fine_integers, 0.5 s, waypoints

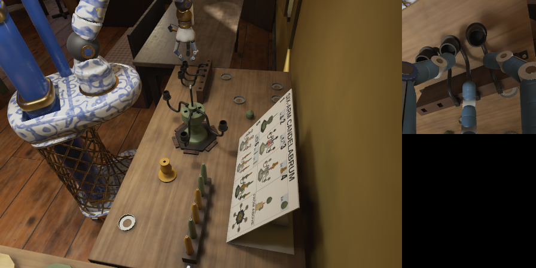R 481 86 893, -3 2 -100, 100 1 -3, 39, tips 0 -27 147, 24 14 147, -24 14 147. Base. Camera 111 -998 1551, 24 64 -72, 91 -40 -5
48070,8592,89278,-21932,-22070,118,3865,0,-2707,14691,2381,1382,14659,-2358,1393,14684,0,0,0

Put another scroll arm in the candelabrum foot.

47470,11504,88371,-20068,-23660,32,3860,0,-2706,14695,2386,1378,14665,-2347,1393,14689,-1,-1,1
